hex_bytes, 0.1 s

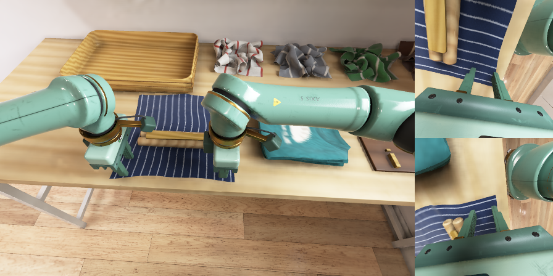R 38 434 230, 1 100 0, -6 0 -100, 35. L -198 436 236, -1 100 0, -6 0 -100, 37. Base. Head 3 54. Camera 1236, 0 81 58, 100 0 0

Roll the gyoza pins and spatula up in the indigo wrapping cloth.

800800800800800800AE4800800800800800800A9D800800800800800
